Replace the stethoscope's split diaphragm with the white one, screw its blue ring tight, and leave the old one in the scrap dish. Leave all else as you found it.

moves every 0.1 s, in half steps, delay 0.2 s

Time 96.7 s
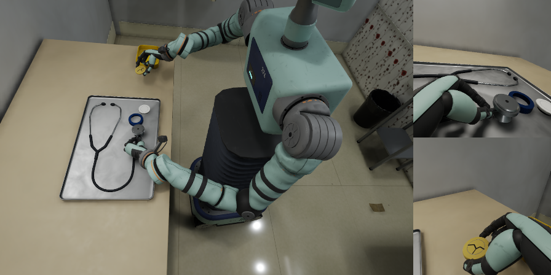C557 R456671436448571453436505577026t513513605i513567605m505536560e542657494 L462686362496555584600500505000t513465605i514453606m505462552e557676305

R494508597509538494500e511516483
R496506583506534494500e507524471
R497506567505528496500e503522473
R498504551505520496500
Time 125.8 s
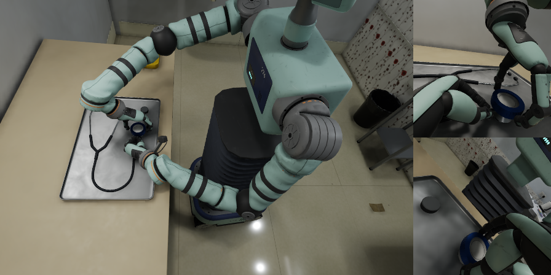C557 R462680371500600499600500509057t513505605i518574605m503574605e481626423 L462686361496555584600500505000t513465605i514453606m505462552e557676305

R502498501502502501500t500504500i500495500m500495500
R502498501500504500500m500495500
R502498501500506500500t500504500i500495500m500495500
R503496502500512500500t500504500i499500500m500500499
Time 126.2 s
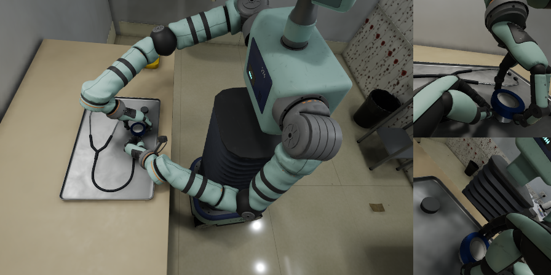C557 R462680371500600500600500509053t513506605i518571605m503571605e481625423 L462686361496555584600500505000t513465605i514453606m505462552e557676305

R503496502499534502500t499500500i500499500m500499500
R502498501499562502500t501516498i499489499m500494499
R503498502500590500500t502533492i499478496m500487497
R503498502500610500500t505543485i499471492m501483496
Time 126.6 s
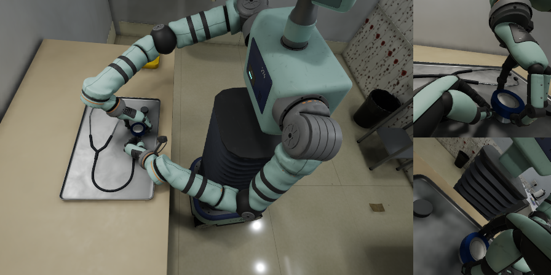C557 R462680371500600500599500489049t513508605i518570605m503570605e481627426 L462686361496555584600500505000t513465604i514453606m505462552e557676305

R502498501498618499500t504539487i499473493m501485496
R502498501497618501500t503536489i499475494m501485497
R502498501499618502500t503530493i499479496m500488498
R502498501499618502500t502522496i499484498m500490499e525512571
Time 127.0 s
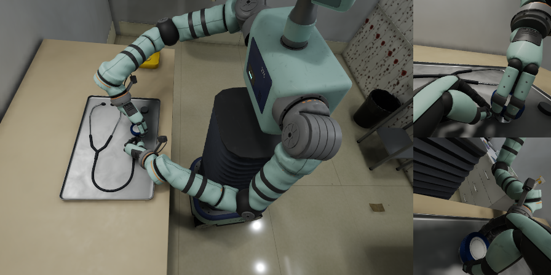C557 R462681371500600501568501427045t513511605i519568605m503569605e482633447 L462686361496555584600500505000t513465604i514453606m505462552e557676305

R503498499497618501500t501515498i498488499m501492499
R503498499497618501500t501511499i498491499m501494499
R503498499500618500500t501508499i498493499m501495499e519540493
R501498498500618500500t501507499i499494499
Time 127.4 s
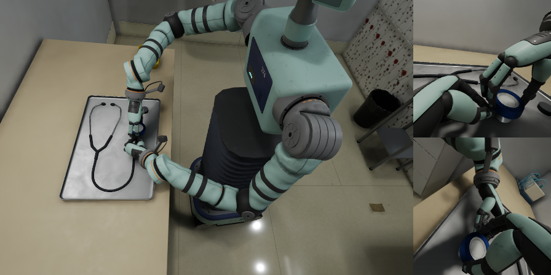C557 R462681371500600501476501403046t513510605i519568606m503569606e487635462 L462686362496555584600500505000t513465605i514453606m505462552e557676305

R499498497499620502500t501512499i499491499m500494499
R498496499501612503500t501520497i499487498m500492498
R500496500501570503500t502528494i499482497m500490498
R502496501502526504500
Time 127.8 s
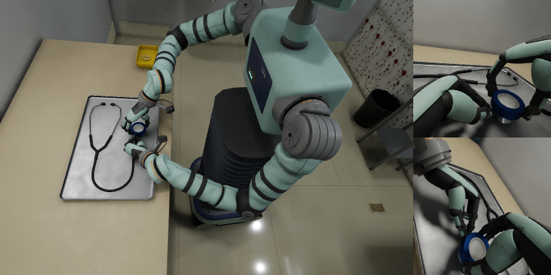C557 R462681370501600499409501458047t513509605i518568605m503568605e491645456 L462686362496555584600500505000t513465605i514453606m505462552e557676305

Ri499483497
Rt501525495i499484497
R502496501t500518498i499489499m501493499
R502496501500498500500t500506500i500496500m500498500
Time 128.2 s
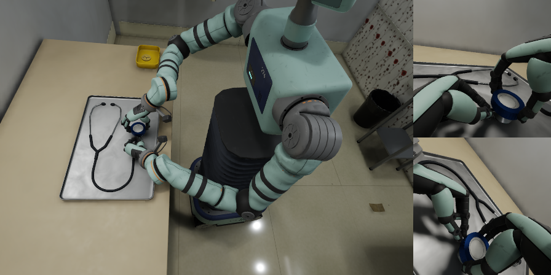C557 R462681370500600500403500477045t514510604i518568605m503568605e493650449 L462686362496555584600500505000t513465605i514453606m505462552e557676305

Rt500499500i500501500m500501500
R502498501500496500500t500499500i500501500m500501500
R503498499500488500500t500499500i500502500m500502500
R503496499500464500500t500498500i500502500m500502500
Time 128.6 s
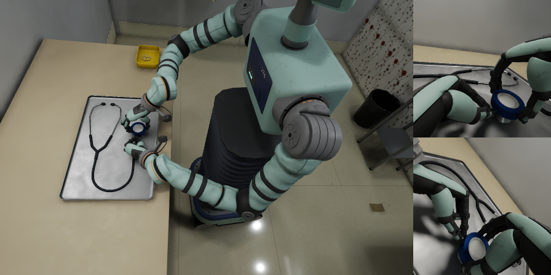C557 R462680370500600500403500476049t514508605i519569605m503569606e493650449 L462686362496555584600500505000t513465605i514453606m505462552e557676305

R502496501500436500500t500495500i500505500m500505500
R502498504500408500500t499497500i499503500
R502498504500390500500m501502500
R501496503498382499500
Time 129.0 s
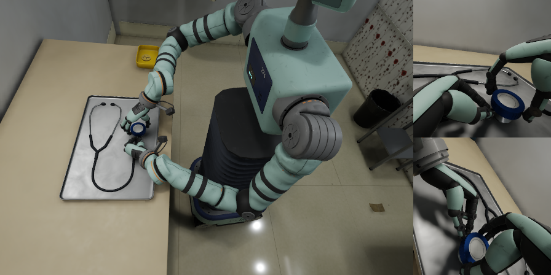C557 R462681370500600501417500444056t514505605i519573605m503573606e491646455 L462686361496555584600500505000t513465605i514453606m505462552e557676305

R502496501499382497500e477454509
R499496502498382499500
R500494500498382499500
R501496498498382499500m500501500
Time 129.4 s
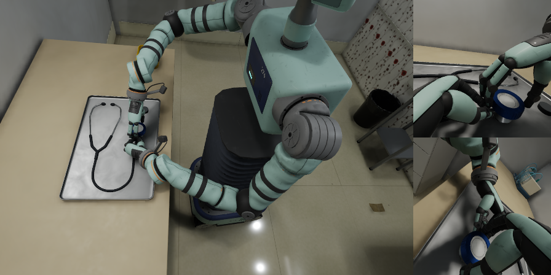C557 R462681371500600502490502401057t513504605i517573605m504573605e487635463 L462686362496555584600500505000t513465605i514453606m505462552e557676305

R503496499499382497500
R503496499501382498500
R503496499500380500500t500501500
R502496501502380501500
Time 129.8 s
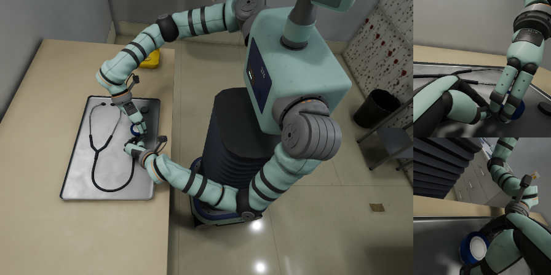C557 R462681371500600500571500430057t513504605i518574605m504574605e482631449 L462686362496555584600500505000t513465605i514453606m505462552e557676305

R502496501502390501500
R502496501502432501500
R502496501503476502500
Li510543468
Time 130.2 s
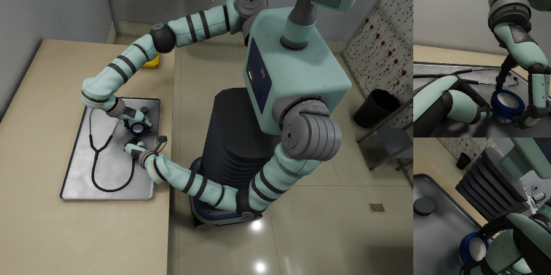C557 R462680371501600499600499504057t513505605i518574605m504574605e480626426 L462686361496555584600500505000t513465605i514453606m505462552e557676305

R502498504
Rt499502500i500498500m500497500
Rt499504500i500495500m500495500
R502500504500502500500m500495500
